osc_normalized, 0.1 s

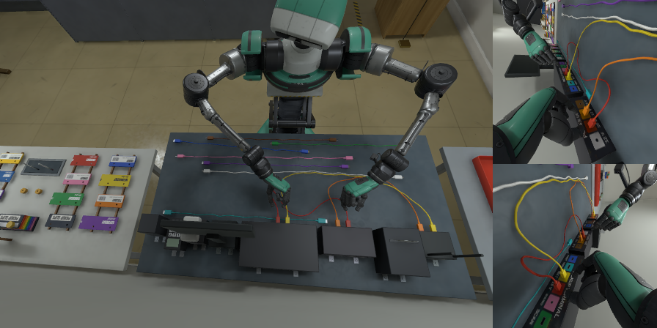R 666 -80 97, 73 -4 -68, 2 100 -4, 14, tips 15 26 124, 15 67 125, 7 43 74, -9 40 66, -21 39 60. L 666 191 98, 69 4 -72, -2 100 3, 14, tips 15 -27 124, 15 -68 125, 6 -43 74, -10 -40 66, -22 -39 60. Base. Camera 879 -118 939, -41 -11 -91, -7 99 -8

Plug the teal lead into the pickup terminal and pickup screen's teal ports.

[0.000, 0.000, 0.000, 0.000, 0.000, 0.000, 0.70, 0.000, 0.000, 0.000, 0.000, 0.000, 0.000, 0.000, 0.000, 0.000, 0.000, 0.000, 0.000, 0.000, 0.000, 0.000, 0.002, 0.000, -0.003, 0.000, 0.000, 0.000, 0.71, 0.000, 0.000, 0.000, 0.000, 0.000, 0.000, 0.000, 0.000, 0.000, 0.000, 0.000, 0.000, 0.000, 0.000, 0.000, 0.000, -0.002, 0.000]
